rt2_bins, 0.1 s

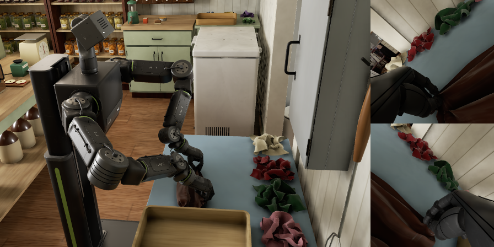R 506 -200 793, 7 2 -100, 97 21 7, 0, tips 14 44 100, 20 43 103, 5 47 104, -9 36 47, -19 35 43. L 458 -11 788, 4 1 -100, -97 -26 -5, 0, tips 17 -37 103, 21 -47 106, 4 -36 100, -8 -36 47, -18 -35 43. Base. Camera 596 -1253 1675, -13 87 -47, 99 13 -3

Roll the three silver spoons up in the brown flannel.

0 127 128 130 128 127 128 255 128 128 128 128 128 128 128 128 128 128 128 128 128 128 128 128 128 129 128 127 127 255 128 128 128 128 128 128 128 128 128 128 128 128 128 128 128 128 128 128
